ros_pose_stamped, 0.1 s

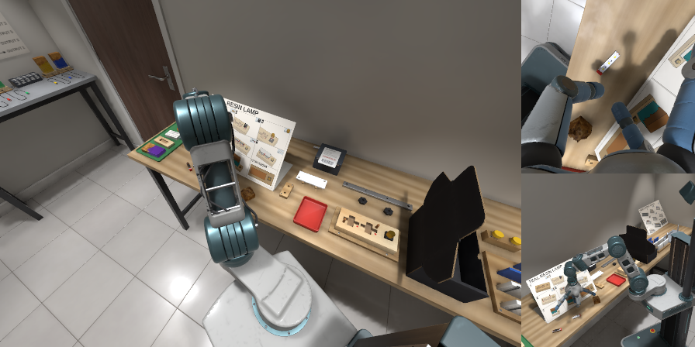R 587 -96 102, 0 -2 -100, 4 -100 2, 21, tips 0 -20 157, 124 0 138, 0 20 158, -124 0 137. Base. Camera 3 115 698, 53 -41 -74, -61 -79 0
pose: {position: {x: 0.5871, y: -0.0957, z: 0.1024}, orientation: {x: 1.000, y: 0.020, z: 0.001, w: 0.010}}
gripper: {position: 0.0214}
thumb: {thumb_x: 0.0000, thumb_y: -0.0201, thumb_z: 0.1573}
index: {index_x: 0.1243, index_y: 0.0000, index_z: 0.1376}
middle: {middle_x: 0.0000, middle_y: 0.0203, middle_z: 0.1577}
ring: {ring_x: -0.1244, ring_y: 0.0000, ring_z: 0.1373}
base: {forward: 0.0000, left: 0.0000, turn_left: 0.000}

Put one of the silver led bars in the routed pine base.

pose: {position: {x: 0.6036, y: -0.0811, z: 0.0701}, orientation: {x: 1.000, y: 0.029, z: 0.001, w: -0.001}}
gripper: {position: 0.0211}
thumb: {thumb_x: 0.0000, thumb_y: -0.0200, thumb_z: 0.1573}
index: {index_x: 0.1241, index_y: 0.0000, index_z: 0.1378}
middle: {middle_x: 0.0000, middle_y: 0.0207, middle_z: 0.1581}
ring: {ring_x: -0.1238, ring_y: 0.0000, ring_z: 0.1370}
